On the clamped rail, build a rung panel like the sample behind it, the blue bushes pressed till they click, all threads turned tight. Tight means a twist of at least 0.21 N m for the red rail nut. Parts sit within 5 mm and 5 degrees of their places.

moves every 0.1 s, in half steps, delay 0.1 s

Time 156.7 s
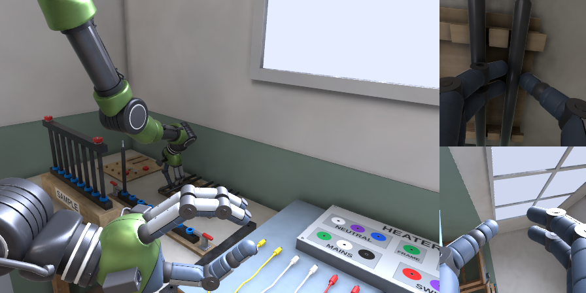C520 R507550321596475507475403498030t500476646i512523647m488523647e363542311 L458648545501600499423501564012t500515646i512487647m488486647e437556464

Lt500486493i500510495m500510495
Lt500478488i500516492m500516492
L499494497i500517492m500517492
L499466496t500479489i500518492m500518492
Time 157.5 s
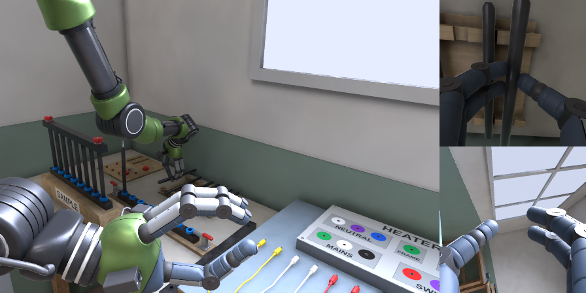C520 R507550321596475507475403498030t500476646i512523647m488523647e363542311 L459638543495600498425498566008t500512644i512488646m488487646e436558460

L509452444481518536500
L509452442481516538500
L508450439481516538500
L506448441483516538500
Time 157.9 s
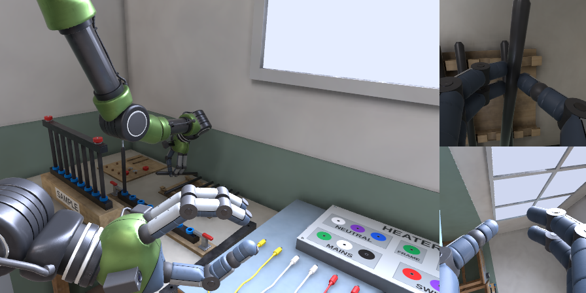C520 R507550321597475507475403498030t500476646i512523647m488523647e363542311 L460629533472595488434490574008t500512644i512488646m488487646e439559457

L502450439483516538500
L497452442482514540500
L492454444482514540500
L484460448482516540500
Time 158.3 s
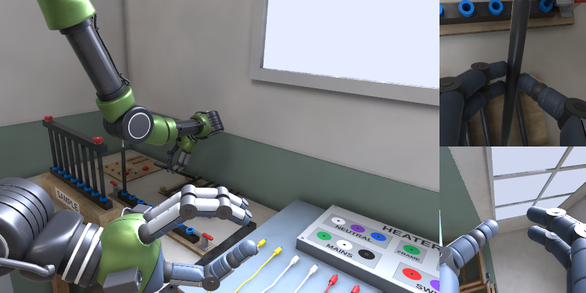C520 R507550321597475507475403498030t500476646i512523647m488523647e363542311 L459620522448584482445483582008t500512644i512488646m488487646e442559454

L476464452483516538500
L470470458483518538500
L464474464483518537500
L457482472483520537500
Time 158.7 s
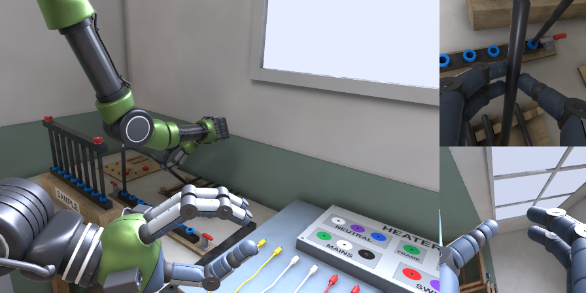C520 R507550321597475507475403498030t500476646i512523647m488523647e363542311 L455614514428567481459481589008t500512644i512488646m488487646e443560450

L454486480483520537500
L451490483483520538500
L452490486483520538500
L453490488483520537500
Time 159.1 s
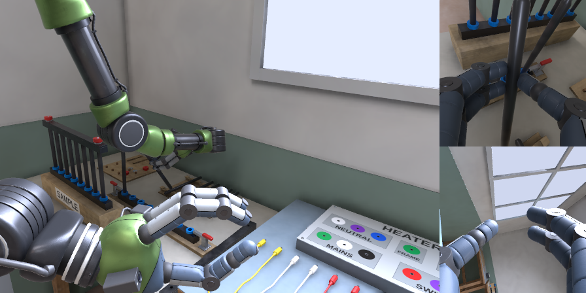C520 R507550321597475507475403498030t500476646i512523647m488523647e363542311 L446611511412546485475483595008t500512644i512488646m488487646e440562446

L455488489483520537500
L459486490483520537500
L461486491483518538500
L465484490483518538500i500519491m500520490
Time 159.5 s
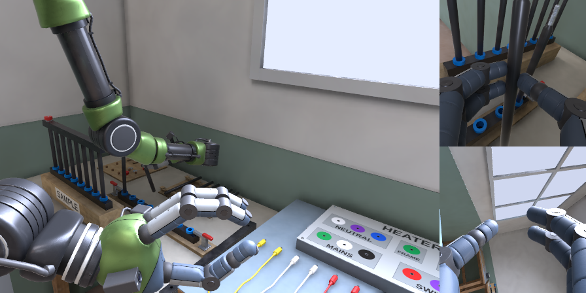C520 R507550321597475507475403498030t500476646i512523647m488523647e363542311 L438608509403523493490490599008t500512644i512488646m488487646e436563442

L467488491483516537500
L470502494486514527500
L472518497492508518500
L480520497497504509500
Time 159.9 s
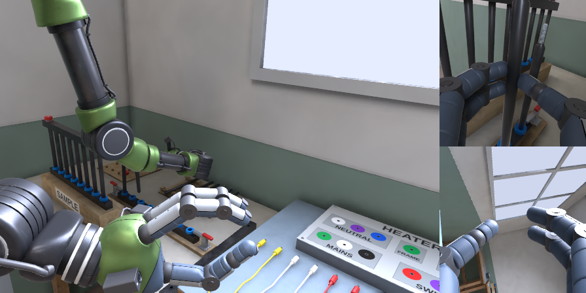C520 R507550321597475507475403498030t500476646i512523647m488523647e363542311 L432607508400502501501499600007t500512644i512488646m488488646e433565439

L490512499499502504500
hold
hold
hold
L498498499
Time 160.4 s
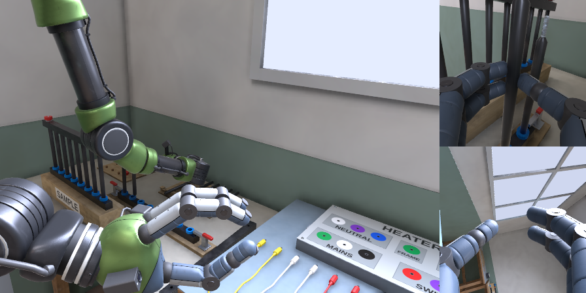C520 R507550321597475507475403498030t500476646i512523647m488523647e363542311 L431609508400500502502500600007t500512644i512488646m488488646e433565439

L494498500
L489498501
L487498502
L487498502503500499500
L491504501
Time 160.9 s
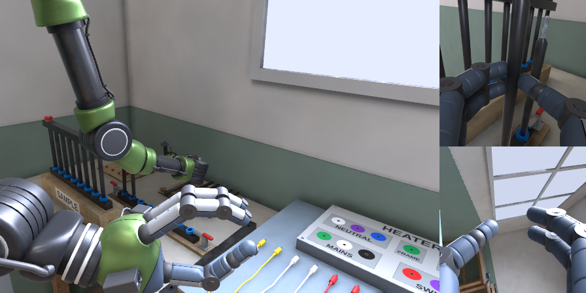C520 R507550321597475507475403498030t500476646i512523647m488523647e363542311 L429609509400500502502500600007t500512644i512488646m488488646e432565438

L496508499
L498512499
L499512497t500480490
L498512499
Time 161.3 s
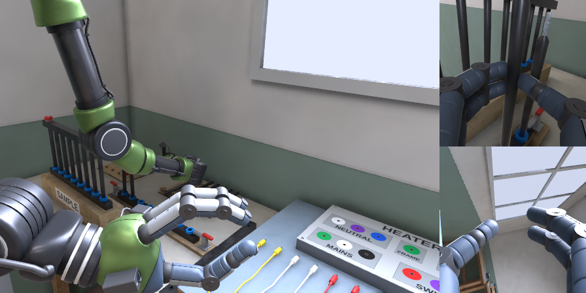C520 R507550321597475507475403498030t500476646i512523647m488523647e363542311 L428611509400500502502499600007t500512644i512488646m488488646e432565439

L500512500
L500512500
L501512498
L499514497
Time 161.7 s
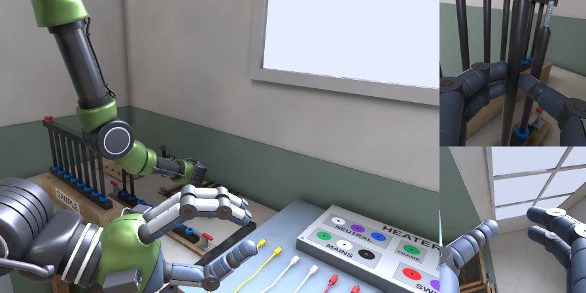C520 R507550321597475507475403498030t500476646i512523647m488523647e363542311 L428613509400500502502499600008t500512644i512488646m488488646e433564440

L499514497
L498514499
L500512500
L500512500
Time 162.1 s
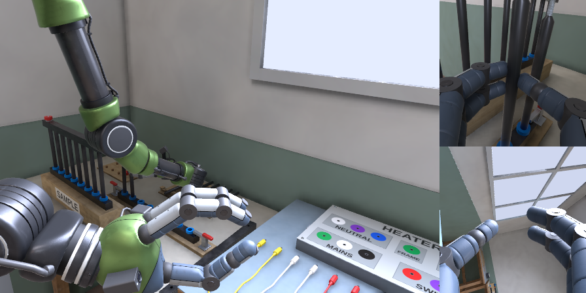C520 R507550321597475507475403498030t500476646i512523647m488523647e363542311 L428616509400500502502499600008t500512644i512488646m488488646e435564442

L501512498
L499508497
hold
hold
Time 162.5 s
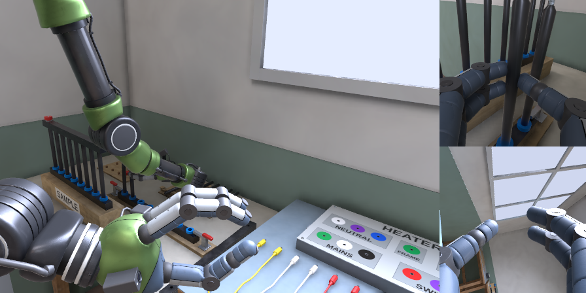C520 R507550321597475507475403498030t500476646i512523647m488523647e363542311 L428618509400500502502499600008t500512644i512488646m488488646e436563443

hold
L500498500t500489495i500511495m500511495
Lt500499500i500501500m500501500
L503498499t500501500i500499500m500499500
L509498499t500502500i500497500m500498500
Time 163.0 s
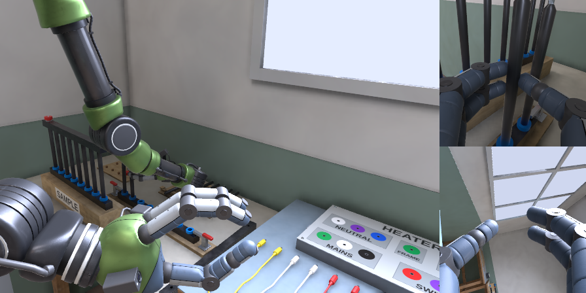C520 R507550321597475507475403498030t500476646i512523647m488523647e363542311 L428618509400500502502499600010t500514644i512487646m488487646e436563443

L532494498
L557492501501498496500
L566496510507492486500i500499500m500499500
L559502520512486472500t500502500i500498500m500498500
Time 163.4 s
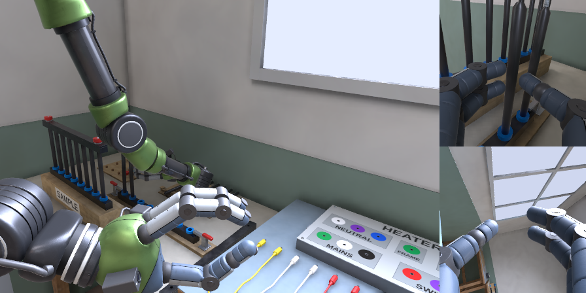C520 R507550321596475507475403498030t500476646i512523647m488523647e363542311 L435617509400501502502498600013t500515644i512485646m488485646e440562445

L541508527516482465500t500502501
L528512529517482462500t500502501m500498500
L522514529517482462500t500502501i500499501
L520512528516484461500m500499501
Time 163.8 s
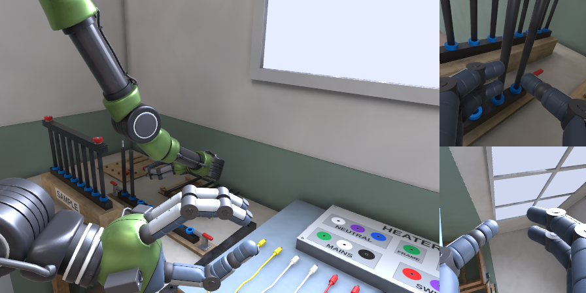C520 R507550321597475507475403498030t500476646i512523647m488523647e363542311 L443620513403522492490489599017t500517645i512483646m488483646e448558453

L520512528516484461500
L521512526517482462500
L522514529517482462500
L520514528517482462500
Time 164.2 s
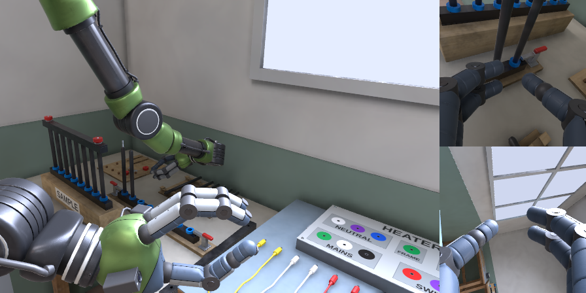C520 R507550321597475507475403498030t500476646i512523647m488523647e363542311 L447623518412546486476484596019t500518645i512482647m488482647e448556456

L520514528517484462500
L519512525517482462500
L519512525517482462500
L519514525517482462500
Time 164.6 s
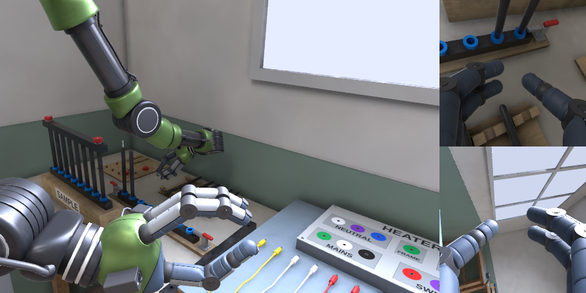C520 R507550321597475507475403498030t500476646i512523647m488523647e363542311 L451626524428567483461481590019t500518645i512482647m488482647e447556458

L519514525517484463500
L519514525517484463500
L518514527517482462500
L518514527517482462500
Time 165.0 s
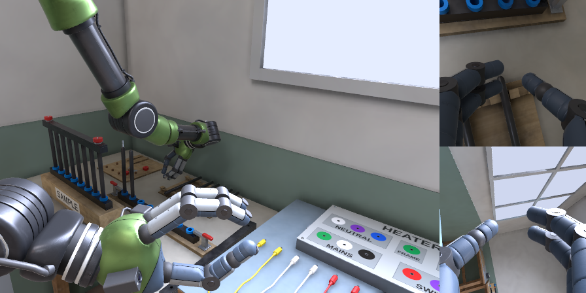C520 R507550321597475507475403498030t500476646i512523647m488523647e363542311 L455629529447583484447483583019t500518645i512482647m488482647e445557459

L519514525517482462500
L517514525517484462500
L517514525517484462500
L519516525517482462500
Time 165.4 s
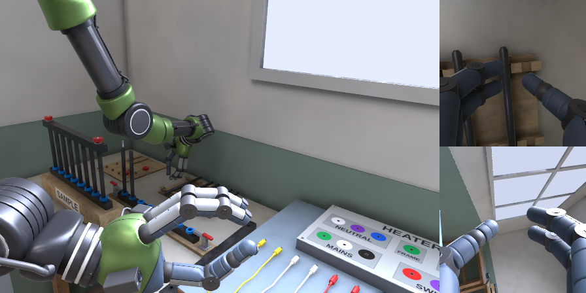C520 R507550321597475507475403498030t500476646i512523647m488523647e363542311 L459633534471595489435488575019t500518645i512482647m488482647e441558458

L519516525517482462500
L517520523517484463500
L513532517512488472500
L507544509508492482500
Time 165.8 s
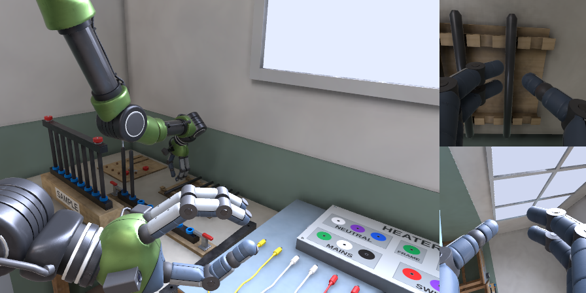C520 R507550321597475507475403498030t500476646i512523647m488523647e363542311 L463637539494600497426497567019t500518645i512482647m488482647e437559457

L503536503
hold
L500502500501500498500
hold
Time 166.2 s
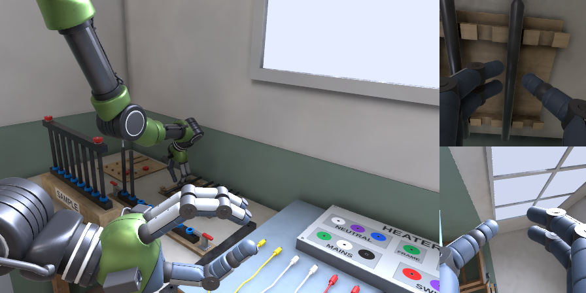C520 R507550321597475507475403498030t500476646i512523647m488523647e363542311 L464642540500600500424500565019t500518645i512482647m488482647e437559458

L499498497
L499500497
L499512497
L501526498
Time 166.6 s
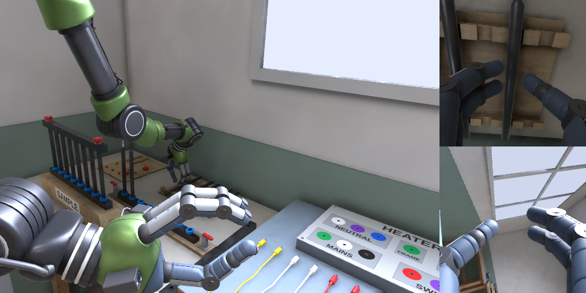C520 R507550321597475507475403498030t500476646i512523647m488523647e363542311 L464643540500600500424500565019t500518645i512482647m488482647e437559458

L501532498502498501500
L499530496
L499518497
L499506497
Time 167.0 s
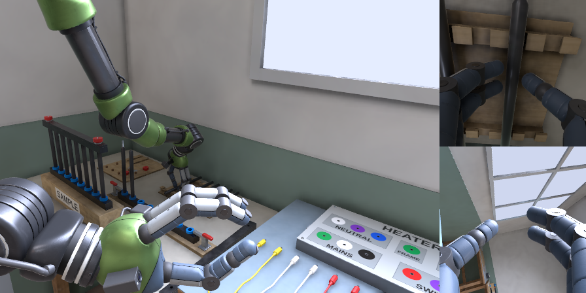C520 R507550321597475507475403498030t500476646i512523647m488523647e363542311 L465648540500600500424500564019t500518645i512482647m488482647e438558459

hold
hold
Lt500495500i500506500m500506500
hold
Lt500495500i500506500
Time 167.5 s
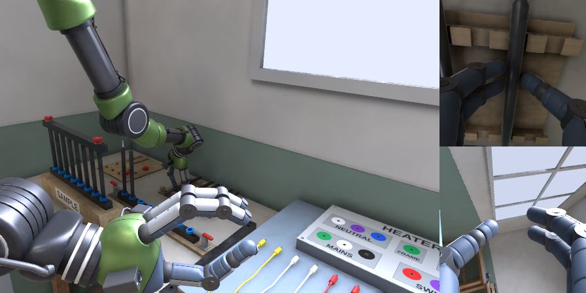C520 R507550321597475507475403498030t500476646i512523647m488523647e363542311 L465649540500600500424500564014t500516645i512485647m488485647e438558460

Lt500496498i500504498m500504498
Lt500487494i500510495m500511495
Lt500480489i500516492m500516492
L500480500t500481490
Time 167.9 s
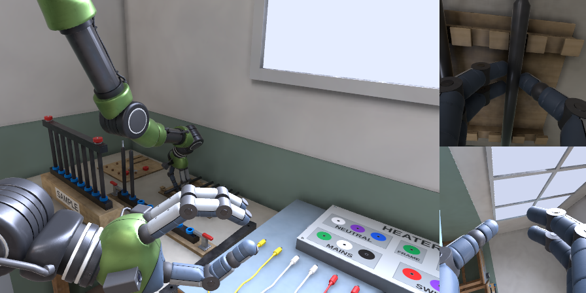C520 R507550321597475507475403498030t500476646i512523647m488523647e363542311 L465649539500600500424500564009t500513645i512488646m488488646e438558460

L501450498t500479489i500517492m500518492
L505424491498504506500t500479489i500519491m500519491
L515410480494512517500
L526406469490516528500
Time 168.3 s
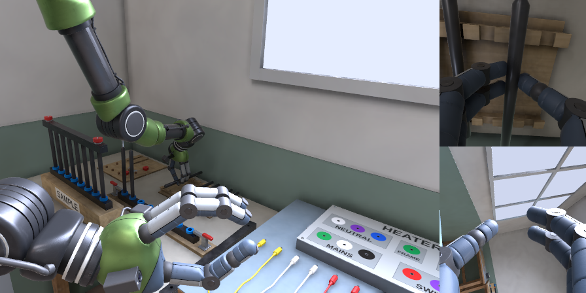C520 R507550321597475507475403498030t500476646i512523647m488523647e363542311 L465640539498600500424498566008t500512644i512488646m488488646e437559457

L533408460488518534500
L537412454485518537500
L537412447485518537500
L533414440485518537500
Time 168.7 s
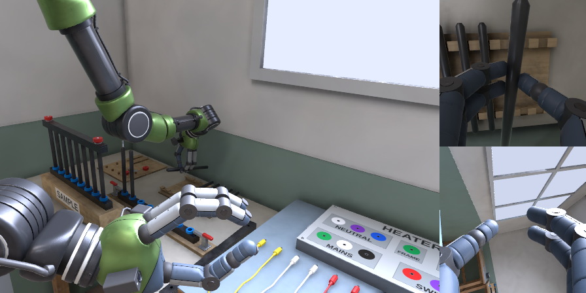C520 R507550321597475507475403498030t500476646i512523647m488523647e363542311 L471624532477597494434489574008t500512644i512488646m488488646e441559455

L525420434484518539500
L515432433484518539500
L503446436485518537500
L489462441485518537500
